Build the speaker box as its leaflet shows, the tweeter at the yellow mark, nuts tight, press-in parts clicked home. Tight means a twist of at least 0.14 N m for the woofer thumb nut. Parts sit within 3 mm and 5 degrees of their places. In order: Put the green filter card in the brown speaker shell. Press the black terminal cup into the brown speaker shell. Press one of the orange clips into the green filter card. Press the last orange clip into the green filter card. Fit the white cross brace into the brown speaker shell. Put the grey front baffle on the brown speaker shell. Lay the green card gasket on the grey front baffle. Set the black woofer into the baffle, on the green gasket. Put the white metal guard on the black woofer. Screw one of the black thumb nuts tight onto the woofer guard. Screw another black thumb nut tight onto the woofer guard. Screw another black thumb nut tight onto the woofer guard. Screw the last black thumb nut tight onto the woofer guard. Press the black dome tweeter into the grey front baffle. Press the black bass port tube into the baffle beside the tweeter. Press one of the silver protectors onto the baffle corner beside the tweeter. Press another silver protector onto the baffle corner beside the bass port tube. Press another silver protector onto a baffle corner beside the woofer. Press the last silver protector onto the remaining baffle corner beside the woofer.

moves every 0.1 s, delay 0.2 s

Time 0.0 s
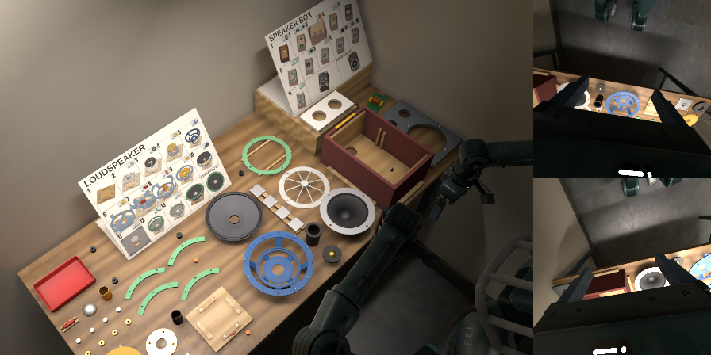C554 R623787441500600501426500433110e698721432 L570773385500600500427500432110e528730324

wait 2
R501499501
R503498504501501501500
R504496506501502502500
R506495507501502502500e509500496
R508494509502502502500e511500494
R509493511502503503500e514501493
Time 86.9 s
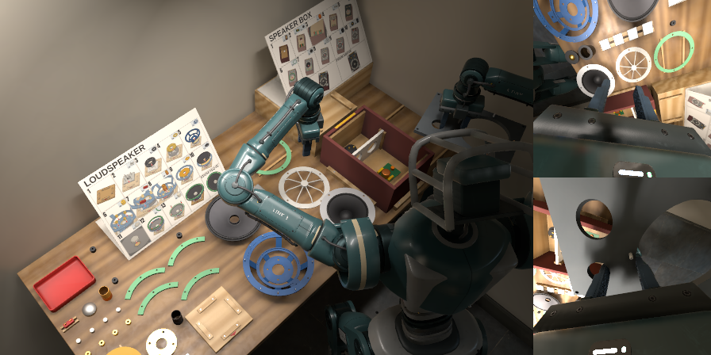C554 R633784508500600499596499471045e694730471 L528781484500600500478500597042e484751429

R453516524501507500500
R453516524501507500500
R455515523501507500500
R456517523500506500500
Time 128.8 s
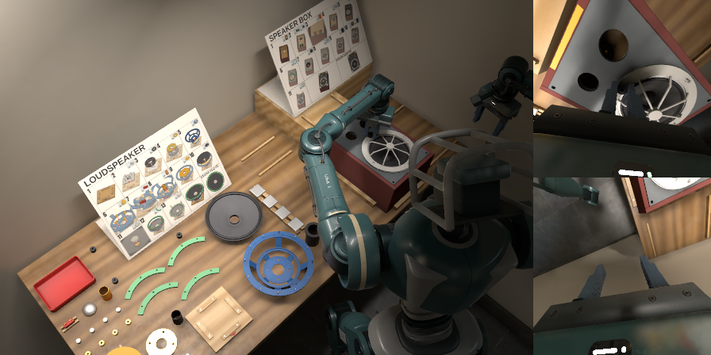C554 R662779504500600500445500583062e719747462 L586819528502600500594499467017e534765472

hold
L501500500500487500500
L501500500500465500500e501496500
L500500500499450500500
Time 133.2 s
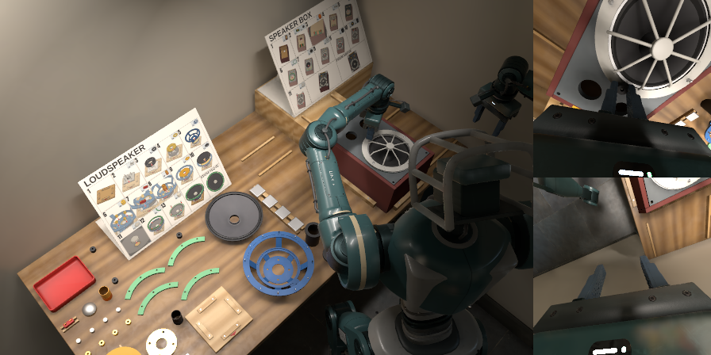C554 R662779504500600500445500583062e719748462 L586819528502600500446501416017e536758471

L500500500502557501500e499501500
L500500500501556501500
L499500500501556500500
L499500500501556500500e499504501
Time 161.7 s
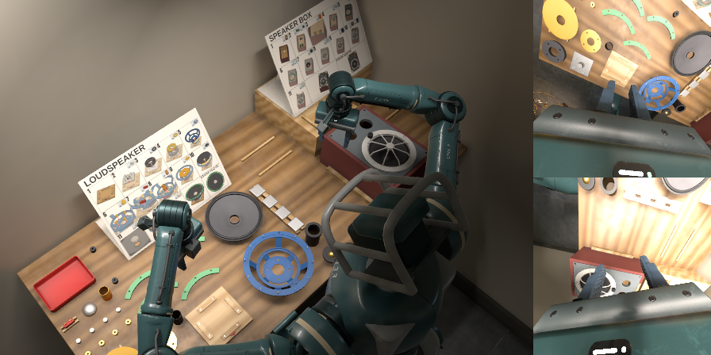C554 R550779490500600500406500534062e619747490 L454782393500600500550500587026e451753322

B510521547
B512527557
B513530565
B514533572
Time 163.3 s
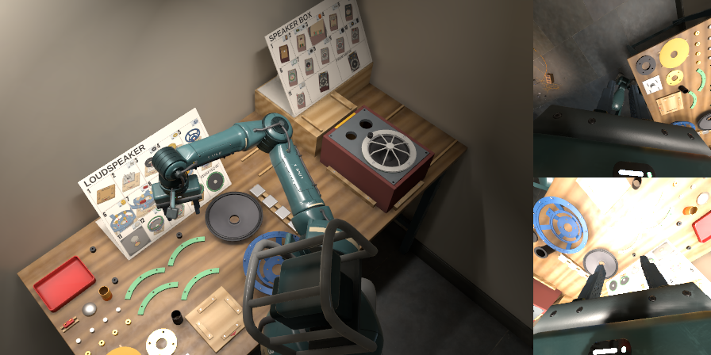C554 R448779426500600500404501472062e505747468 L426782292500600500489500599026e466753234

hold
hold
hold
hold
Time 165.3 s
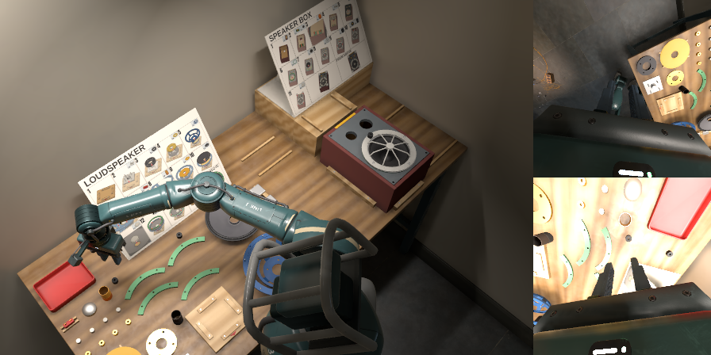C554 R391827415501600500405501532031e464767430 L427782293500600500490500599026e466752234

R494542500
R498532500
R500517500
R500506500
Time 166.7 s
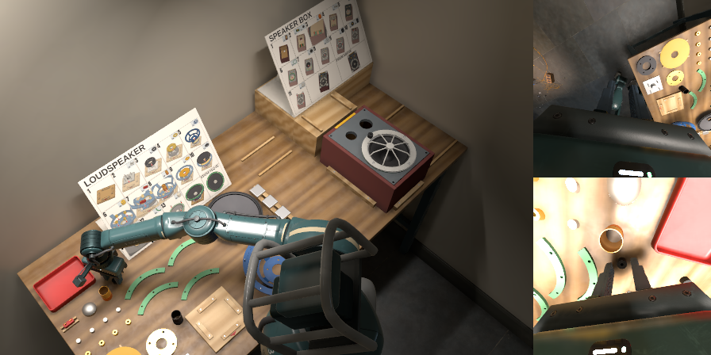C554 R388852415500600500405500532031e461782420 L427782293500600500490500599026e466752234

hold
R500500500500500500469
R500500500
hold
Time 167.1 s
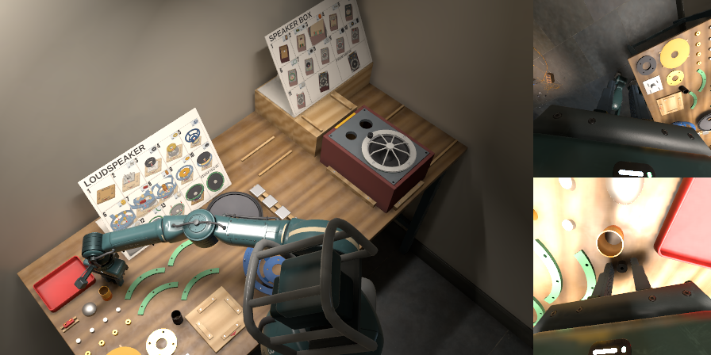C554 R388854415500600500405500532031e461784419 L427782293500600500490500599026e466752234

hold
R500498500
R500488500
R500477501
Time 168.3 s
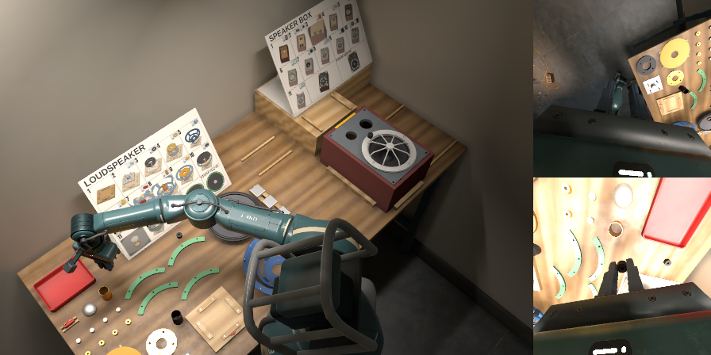C554 R388829415500600500405500532017e462770425 L427782293500600500490500599026e466752234

hold
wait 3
R500501500
hold
hold
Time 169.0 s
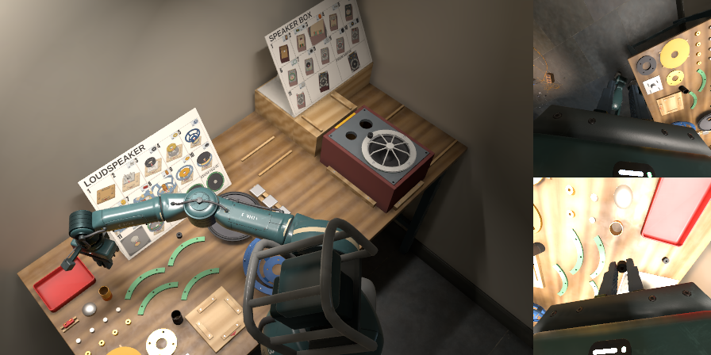C554 R388827415500600500405500532017e462769425 L427782293500600500490500599026e466752234

hold
B500500496
B500499487
B499498473
B499497459
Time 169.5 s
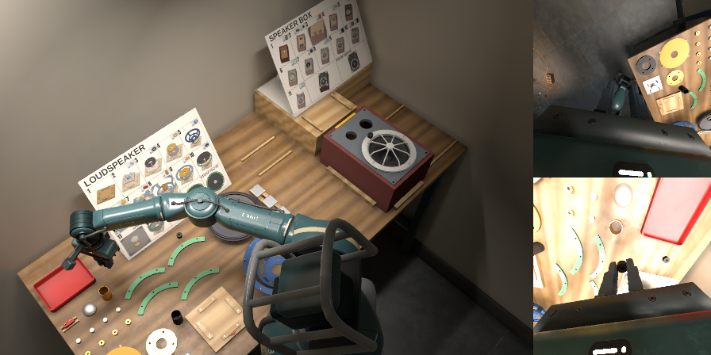C554 R389827416500600500406500533017e462769425 L426782294500600500490500600026e465752234

B499496446
B499496437
B499496431
B498495427
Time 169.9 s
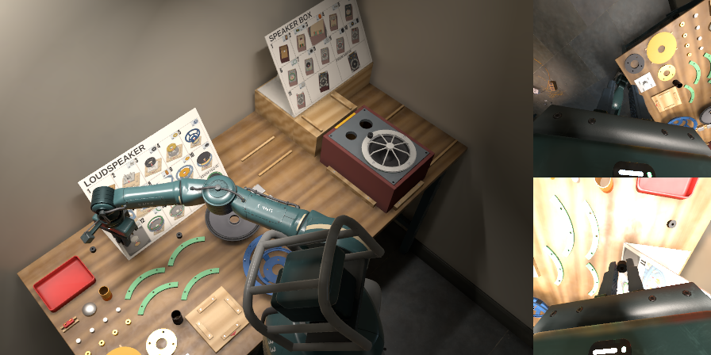C554 R403827441500600500412500548017e478769438 L421782314500600500506500600026e449752249

B498495427
B499495430
B499496436
R500500499 B499496444
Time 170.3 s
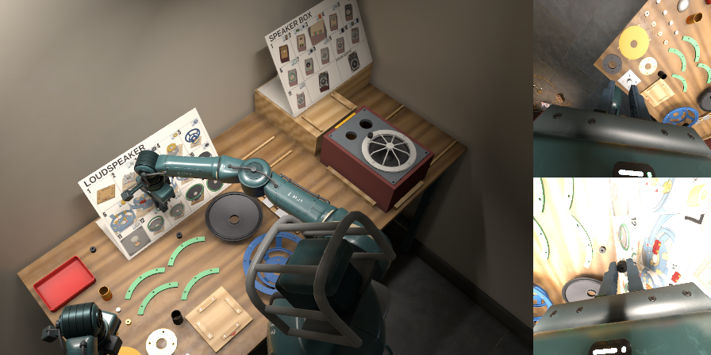C554 R425827467500600500423500564017e495769449 L418782339500600500525501597026e436752267

B499497455
B499498470
B500499483
B500500492
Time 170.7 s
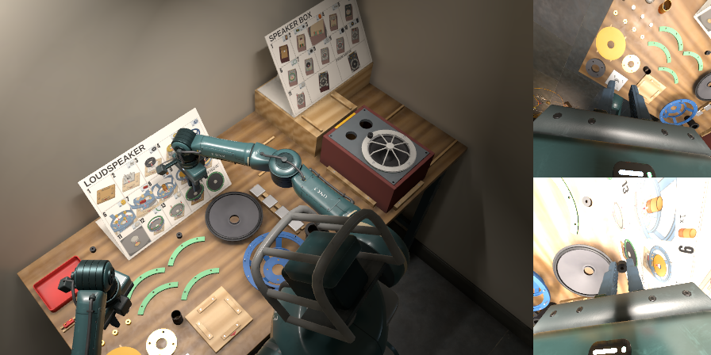C554 R448827485500600500434500575017e517769457 L420782360500600499541501591026e424752290

B500499487
B500498473
B501496458
B501495446
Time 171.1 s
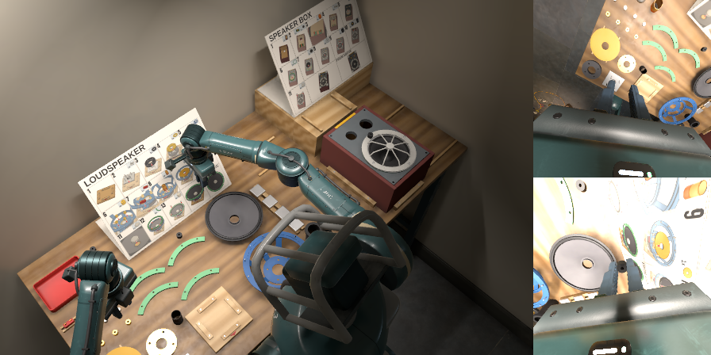C554 R455827490500600500438500578017e523769458 L421782366500600500545500589026e422753296

B501494436
B500494429
B500494427
B500494428
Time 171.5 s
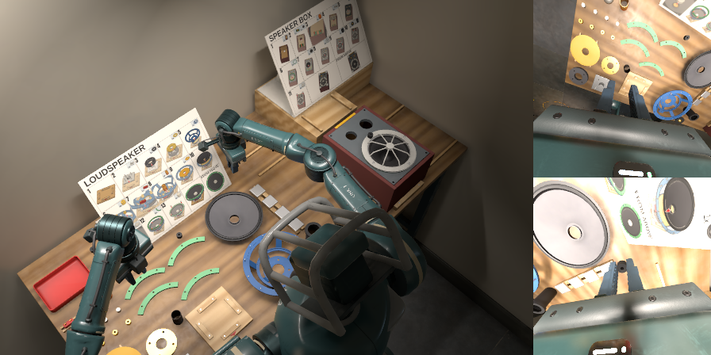C554 R484827506500600500454500589017e545769462 L428782390500600500561500579026e416752321

B501494432
B501495437
B501496447
B500497459
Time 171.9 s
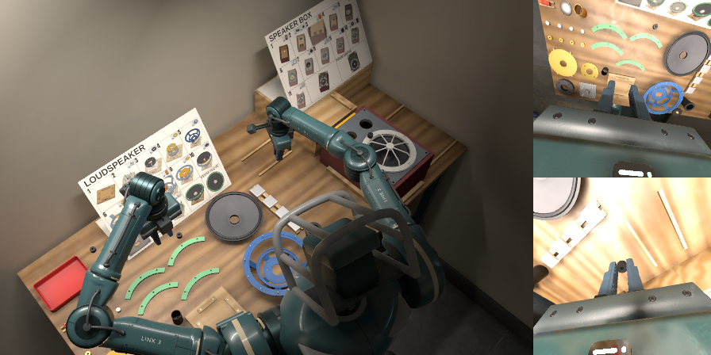C554 R519827516500600500473500596017e570769461 L441782415500600500576501565026e414752350

B500497472
B500499487
hold
hold
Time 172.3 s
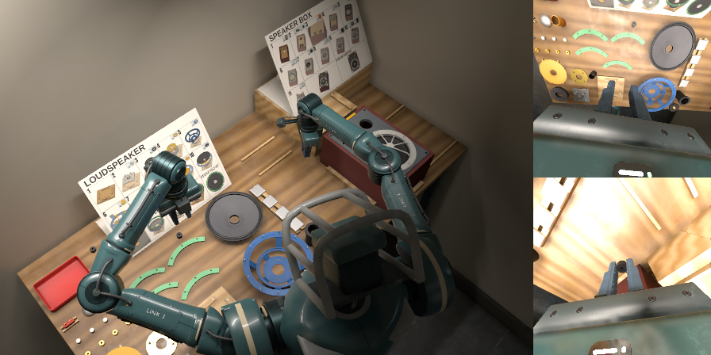C554 R536827519500600500482500598017e581769459 L448782425499600500582501558026e416752362

hold
hold
R502487500
R504472501500498500500
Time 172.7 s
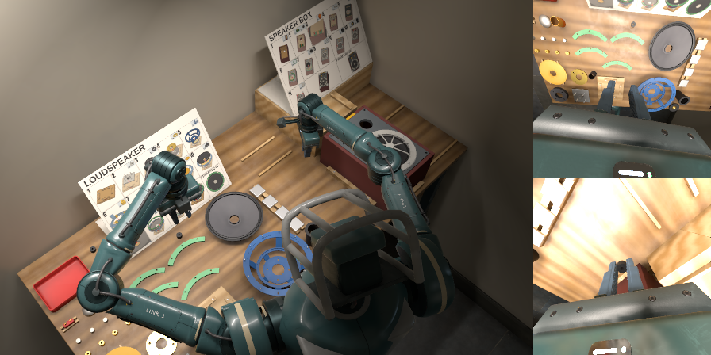C554 R535827518500600500481500598017e580769459 L448782425500600500581500558026e416752362

R515464502500493500500
R528466503500488500500
R541476505499483500500
R548487505499480500500
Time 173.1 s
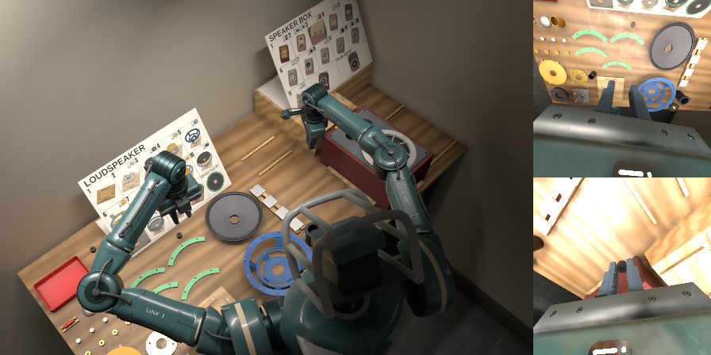C554 R539815519500600500475500597017e583764459 L448782425500600500581500558026e416752362

R551496506499479500500
R552499506500478500500
R552500506500478500500
R551500506500478499500
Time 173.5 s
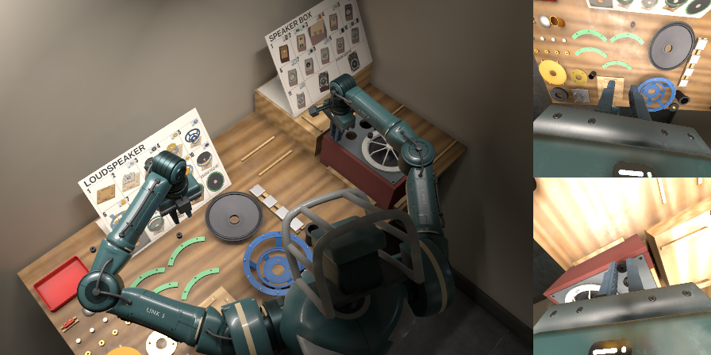C554 R563810522500600500443500582017e604760459 L448782425500600500581500558026e416753362

R552500506499478499500
R552500506499478500500
R552500506500478500500
R552500506500477500500
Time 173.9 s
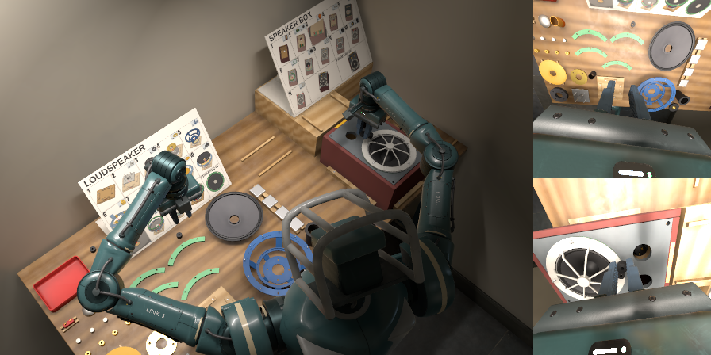C554 R582810524501600500422501563017e614761458 L448782425500600500581500558026e416752362

R550500506500478500500
R549500505500479499500
R541500504500483499500
R530500503500487500500
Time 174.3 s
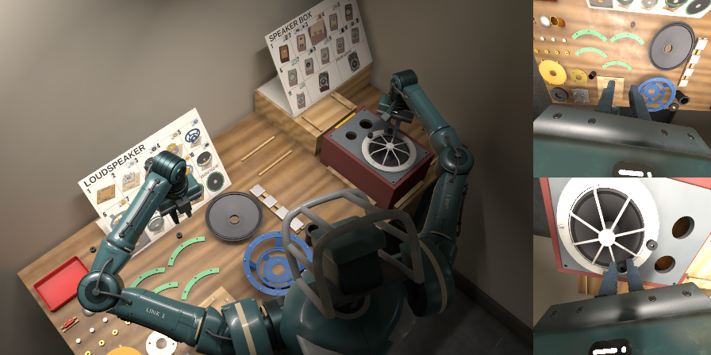C554 R607810527501600500405501531017e625762455 L448782425500600500581500558026e416752362

R515500502500493500500
hold
hold
hold
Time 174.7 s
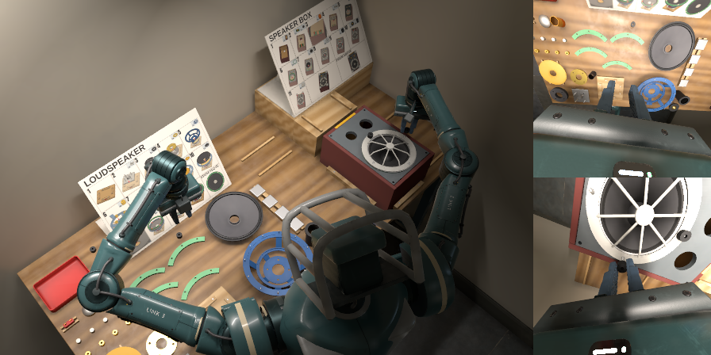C554 R615810528501600500402501519017e626762454 L448782425500600500581500558026e416752362

R500500500
hold
hold
R499500501
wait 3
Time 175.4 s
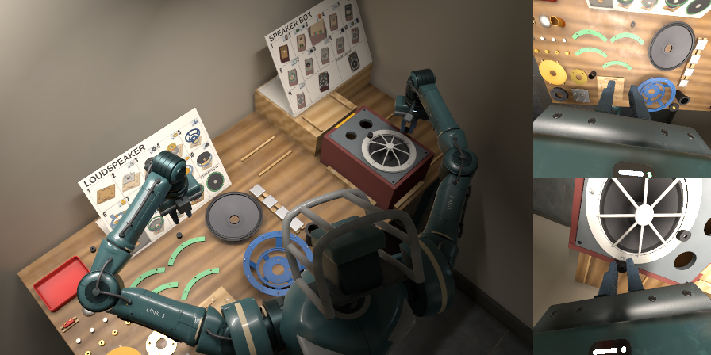C554 R615810528501600500402501520017e626762454 L448782425500600500581500558026e416752362

R501507499
R501514498
R500516498501499500500
R500513499
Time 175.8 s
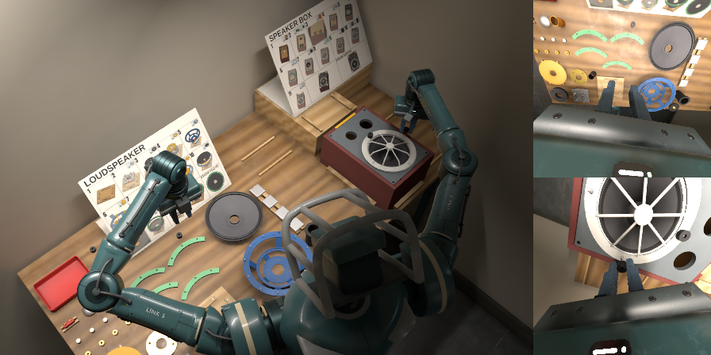C554 R615812528501600500402501520017e627763454 L448782425500600500581500558026e416752362

R500507500500500501500
hold
hold
R500501500500523500500
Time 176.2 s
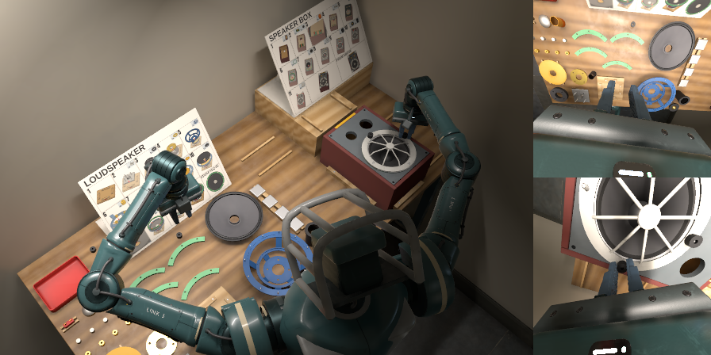C554 R615816528500600501402500519017e628765453 L448782425500600500581500558026e416752362

R500501500500547500500
R500501500501556500500e501496499
R500501500501556500500
R500501500501556500500
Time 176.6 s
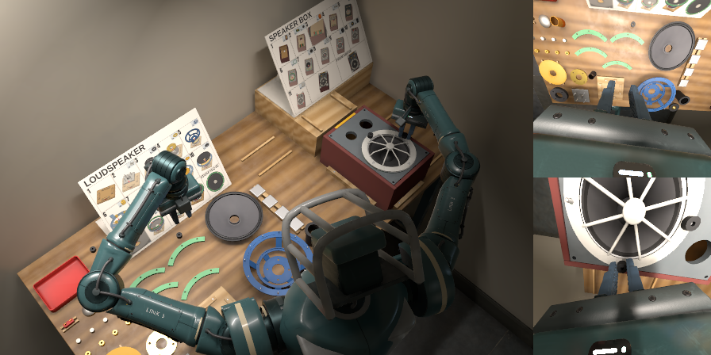C554 R615816528500600501419500559017e628764453 L448782425500600500581500558026e416753362

R500501500500556500500
R500501500501556500500
R501501500501556500500
R501501500501556500500
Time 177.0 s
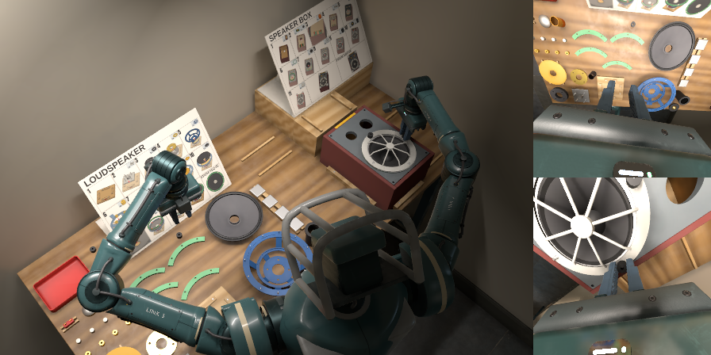C554 R615817528501600501479499598017e628764454 L448782425500600500581500558026e416753362

R501501499501556500500
R500501499501557500500
R500500499501557500500
R500500499501556500500
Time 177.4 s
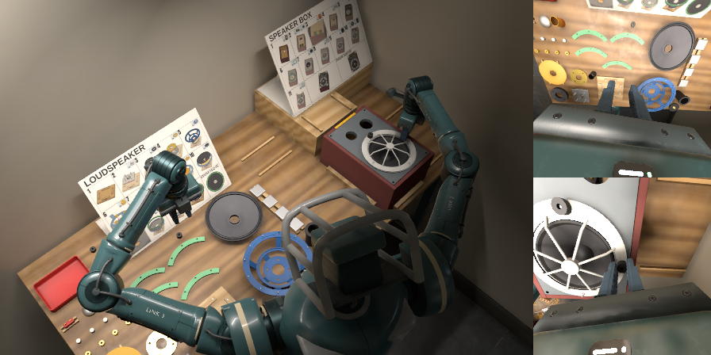C554 R615817528501600501558499581017e628764454 L448782425500600500581500558026e416753362

R500500499501556500500e500495501
R500500499500556500500
R500500499500556500500
R500500499501556500500
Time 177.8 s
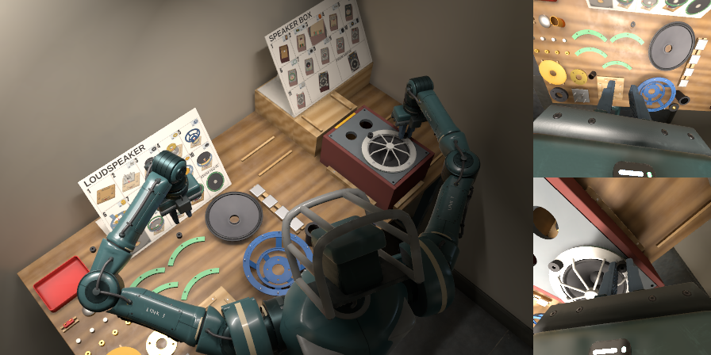C554 R615817528500600501599499510017e628763453 L448782425500600500581500558026e416753362

R500500499501556500500
R500500499500555500500
R500500499500556500500
R500500499501556500500
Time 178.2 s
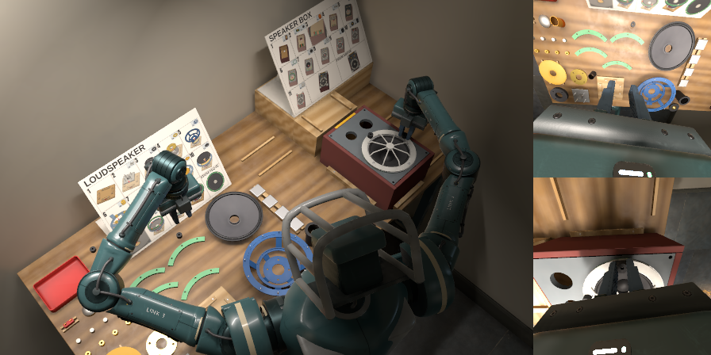C554 R615817528501600501575500433017e628763453 L448782425500600500581500558026e416753362

R500500499501556500500
R500500500501556500500
R499500500501556500500
R500500500501556500500
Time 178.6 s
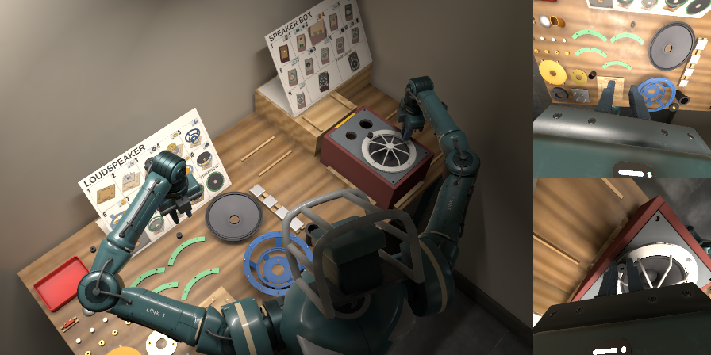C554 R615817528501600501490501401017e628763453 L448782425500600500581500558026e416753362

R500500500501552500500
R500500500501533500500
R500500500501513500500
hold
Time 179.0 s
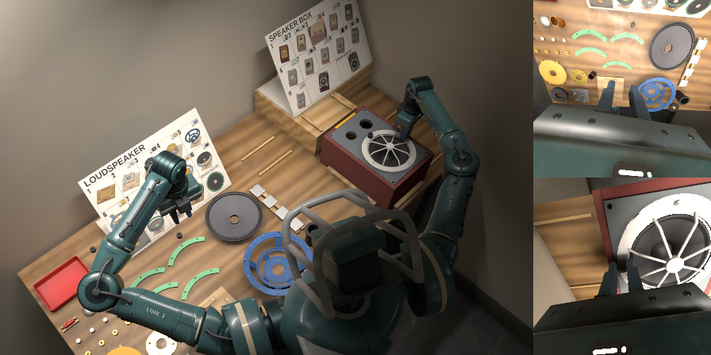C554 R615817528501600501423501436017e628763453 L448782425500600500581500558026e416753362

hold
R500500500500500500510
R500500500500500500506
hold
